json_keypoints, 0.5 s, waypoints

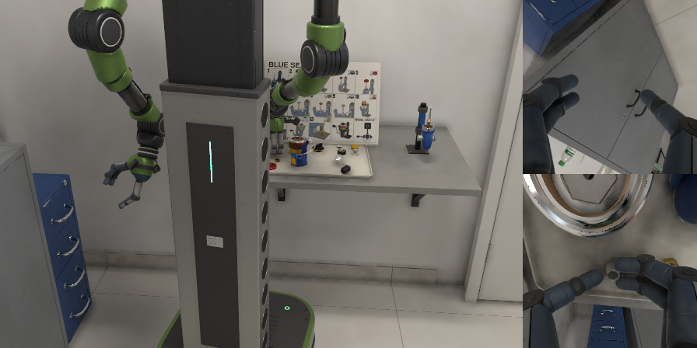R 349 -36 770, 0 0 -100, -92 -38 0, 11, tips 0 -15 129, 12 13 130, -12 13 131. L -82 341 784, -23 66 -72, -54 -70 -47, 72, tips 0 45 145, 12 -44 146, -12 -44 146. Base. Camera -1352 -449 1567, 86 23 -45, 26 -97 0
{"right": {"points": [348.8, -35.7, 890.2, 363.2, -29.9, 770.2, 334.3, -41.9, 770.2], "thumb": [0.0, -15.4, 129.0], "index": [11.5, 13.1, 130.5], "middle": [-11.5, 13.0, 130.7]}, "left": {"points": [-54.9, 261.5, 869.9, -107.0, 308.7, 762.2, -57.1, 373.0, 805.8], "thumb": [0.0, 45.3, 145.3], "index": [11.5, -44.3, 146.1], "middle": [-11.5, -43.9, 146.1]}, "base": [0.0, 0.0, 0.000]}

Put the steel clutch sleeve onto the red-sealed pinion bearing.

{"right": {"points": [348.5, -36.2, 890.3, 357.7, -32.5, 770.3, 339.2, -40.2, 770.3], "thumb": [0.0, -10.0, 129.1], "index": [11.5, 9.3, 129.4], "middle": [-11.5, 8.2, 129.7]}, "left": {"points": [-55.5, 262.1, 870.5, -106.8, 309.0, 762.5, -57.9, 373.3, 806.2], "thumb": [0.0, 45.6, 145.3], "index": [11.5, -44.6, 146.2], "middle": [-11.5, -44.2, 146.1]}, "base": [0.0, -0.2, 0.001]}
